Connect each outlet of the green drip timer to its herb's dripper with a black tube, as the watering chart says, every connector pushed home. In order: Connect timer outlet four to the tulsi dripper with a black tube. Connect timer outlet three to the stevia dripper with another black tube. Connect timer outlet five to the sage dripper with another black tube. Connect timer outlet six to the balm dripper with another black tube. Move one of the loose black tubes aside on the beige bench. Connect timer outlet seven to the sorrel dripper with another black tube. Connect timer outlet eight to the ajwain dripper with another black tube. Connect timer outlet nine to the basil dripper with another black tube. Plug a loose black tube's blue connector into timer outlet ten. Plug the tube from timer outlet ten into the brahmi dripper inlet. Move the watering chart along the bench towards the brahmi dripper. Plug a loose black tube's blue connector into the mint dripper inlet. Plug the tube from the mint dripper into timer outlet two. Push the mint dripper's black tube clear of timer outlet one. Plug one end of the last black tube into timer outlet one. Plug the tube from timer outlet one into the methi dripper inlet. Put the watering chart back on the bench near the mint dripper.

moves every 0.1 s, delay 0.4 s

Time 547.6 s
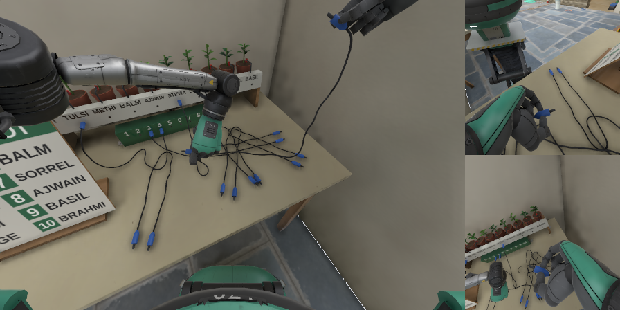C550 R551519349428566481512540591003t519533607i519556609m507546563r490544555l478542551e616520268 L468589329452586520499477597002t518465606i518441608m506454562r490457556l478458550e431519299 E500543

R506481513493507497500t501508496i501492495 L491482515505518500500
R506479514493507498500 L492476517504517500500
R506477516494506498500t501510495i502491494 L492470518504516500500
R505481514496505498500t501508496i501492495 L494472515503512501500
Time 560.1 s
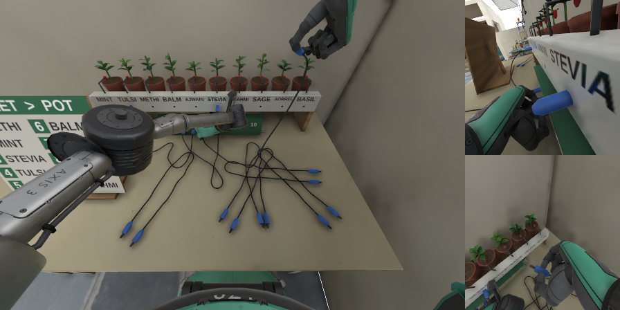C550 R538533358453585525584533543003t518533607i518556609m507545563r490543556l478542551e601509281 L468613378481589542598519505002t516464606i518440608m507455562r490457556l478458551e452546299 E500543

Lt501507501i500495499m500502507r500502506l501502505
Li500497500m500501509r500501504l500502504
Lt501502499r500502505l500502506
L500497499m500499504r500501504l500501504
L501495497r500502503l501501504
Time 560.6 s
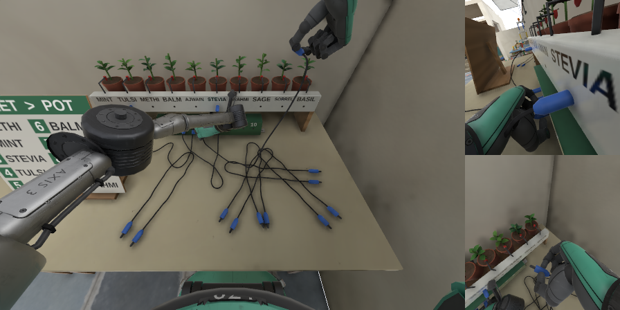C550 R538533358453585525584533543003t518533607i518556609m507545563r490543556l478542551e601509281 L468613378481589542598519506009t516469607i517435608m507456564r490457557l478458551e452546299 E500543

L502492493m500500501r500500502
L502491489m500500501r500500502
L501491485
L501494483
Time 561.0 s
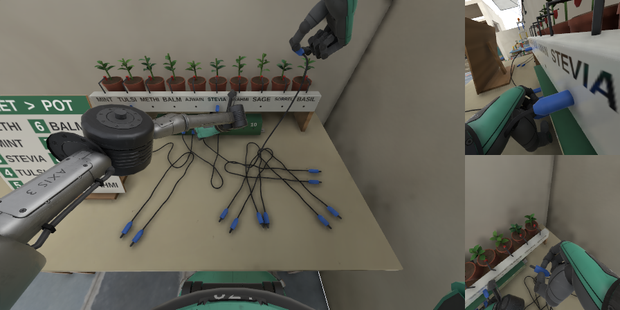C550 R538533358453585525584533543003t518533607i518556609m507545563r490543556l478542551e601509281 L468612378480589542598519506014t517473606i517432608m507457573r490459563l478461558e452546299 E500543

L501496481499500500500
L501495481
R499503500 L500491485500500499500
R498508501500501500500 L499485489500501498500
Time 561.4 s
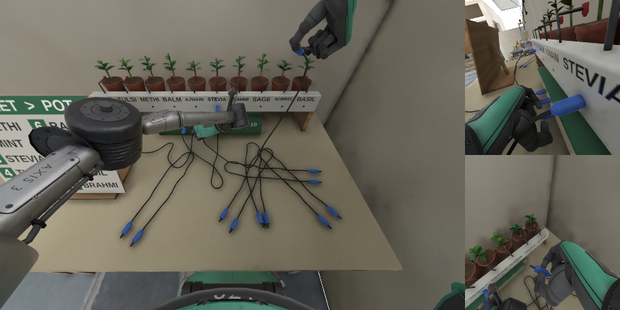C550 R538533358453585525584533543003t518533607i518556609m507545563r490543556l478542551e601509281 L469609374481589542598519506014t517474606i517432608m507456574r490460566l479461560e447543300 E500543

R496515503500503500500 L497475492501504497500
R493522505500504500500 L494465494502506495500
R489529507500507499500 L491458494504508491500e462465495
R486532508500511499500 L488454493505509488500e454463489
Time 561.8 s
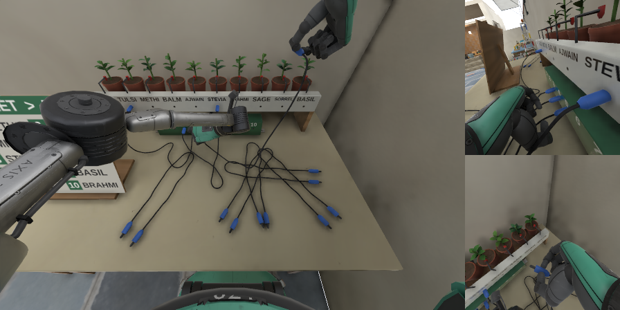C550 R538534358453585525584533543003t518533607i518556609m507545563r490543556l478542551e601509281 L470607367481589542598518505014t517474606i517432608m507456574r490460566l479461560e441541300 E500543

R485533509500515499500 L485459492505508488500
R484534510500518498500 L485468492505506489500
R485539510500518498500 L486476493504504491500
R487545510501516499500 L487481494504501493500
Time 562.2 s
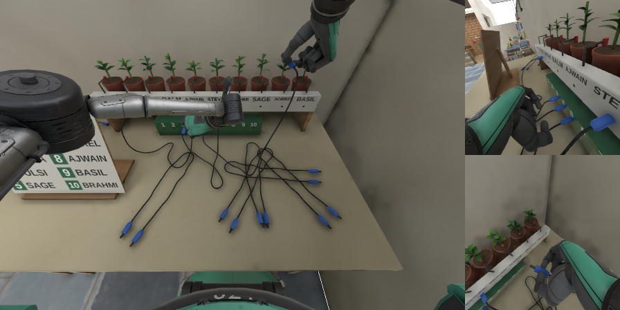C550 R536543360455585528587533538003t518533607i518556609m507545563r490543556l478542551e599512284 L468593364492588546599510497014t517474606i517432608m507456574r490460566l479461560e428531299 E500543

R491549510500512499500 L490483495503499496500
R494549509500509499500t501514492i503487492 L493484495502498499500
R495549508500506500500t501516491i503485491 L494485495501497500500
R496548507500504500500t501519489i504483489 L495485496501496501500
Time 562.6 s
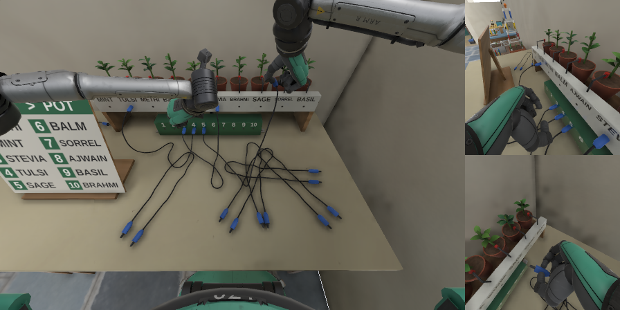C550 R530558364465586538594530517003t518533607i518556609m507545563r490543556l478542551e590515291 L463579361510584553599495488014t517474606i517432608m507456574r490460566l479461560e411522292 E500543

R498537506501503500500t501521487i504481487 L496488497
R499525504t502523485i505479484 L497491498500498502500
R500512501r499501499
R500504500500500500500t501519489i504482488m500501499l500500499
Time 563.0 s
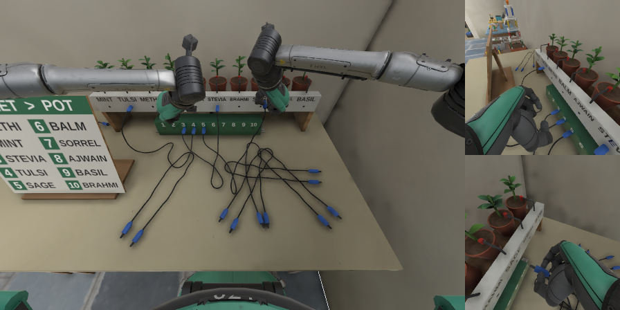C550 R526579368472586543596529503002t518533607i518556609m507545563r490543556l478542551e582524296 L459572358512582556599492490014t517474606i517432608m507456574r490460566l479461560e406520289 E500543

Rt501514492i503486492r500501498
Rt500513492i502488492r500500499
Rt500512493i502488493
R501499504499499500500t500511494i501489493r500500501
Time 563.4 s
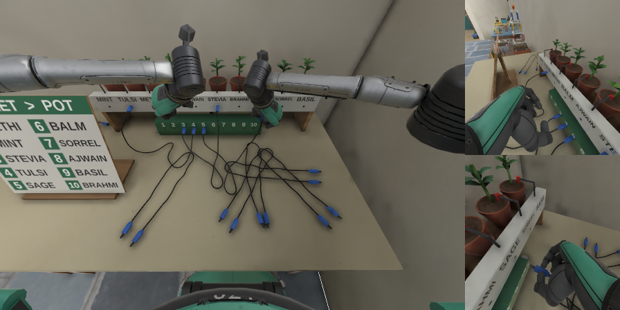C550 R526591370474586544596529501002t518534607i518556609m507545563r490543556l478542551e580529297 L458568358509582557600494493014t517474606i517432608m507456574r490460566l479461560e406518289 E500543

R502499509497498500500t502510494i495490493m500500501
R502498512496498500500i494491494l501500501
R502498512496498499500t504509495i499491494
R503498512497498499500i501491495
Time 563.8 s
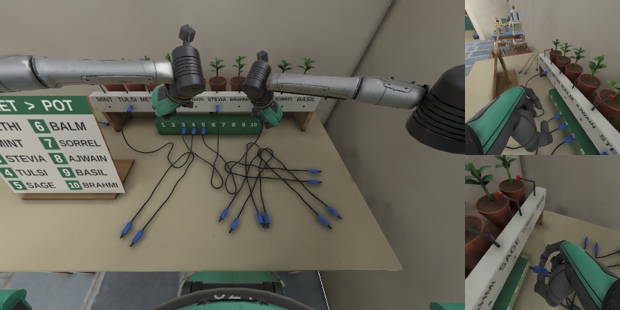C550 R526591370474586544596529501003t517533607i525555610m507546562r490543555l478542550e579529297 L458568358509582557600494493014t517474606i517432608m507456574r490460566l479461560e406518289 E500543

R503498512497498500500t502508496
R502499510498499500500i501492495
R500499507
R500499506
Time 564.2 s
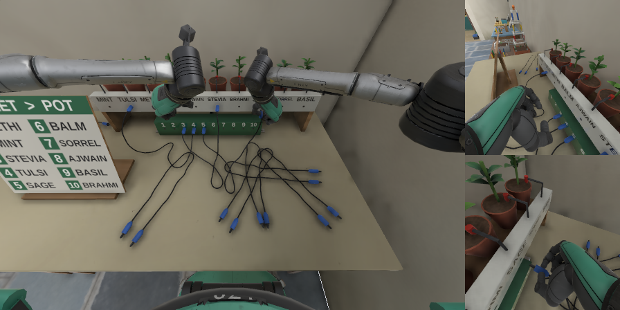C550 R527590374473588539596529502003t518534607i518556610m507546563r490543556l478542551e577529298 L458568358509582557600494493014t517474606i517432608m507456574r490460566l479461560e406518289 E500543

R500499506
R499499505
R499498504
R499498503
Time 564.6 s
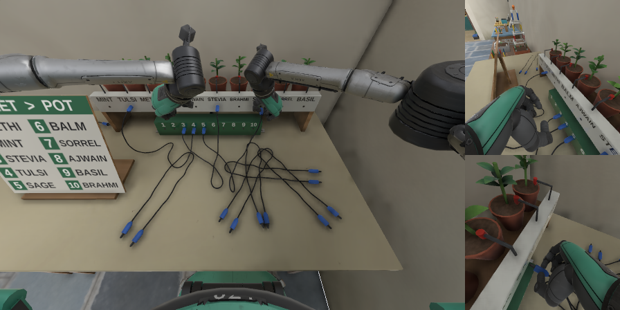C550 R527590378473589535596528503003t518533607i518556610m507546563r490543556l478542551e573529299 L458568358509582557600494493014t517474606i517432608m507456574r490460566l479461560e406518289 E500543

R500498503t501510495i502490494
Rt501511494i502489493
Rt502512494i503488493
Rt502513493i503487492
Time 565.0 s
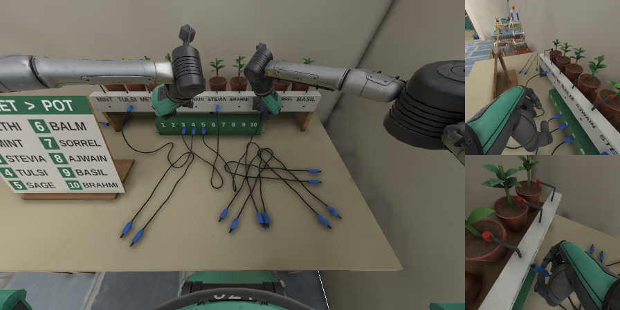C550 R527590380473589535596528503003t518533607i518556610m507546563r490543556l478542551e572530300 L458568358509582557600494493014t517474606i517432608m507456574r490460566l479461560e406518289 E500543

Rt503516491i504485490m500499500
R499499503t504522486i505479484
R499499505t504524484i506477482
R499499507
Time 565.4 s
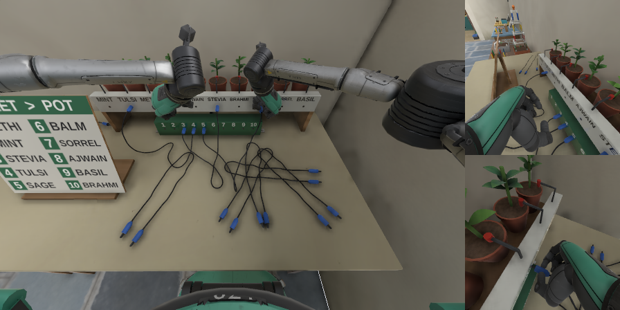C550 R527590381473589535596528503003t518534607i518556610m507546563r490543556l478542551e571530300 L458568358509582557600494493014t517474606i517432608m507456574r490460566l479461560e406518289 E500543

R498498507
R498498508
R498498510 L500500501
R498498511
R498498511
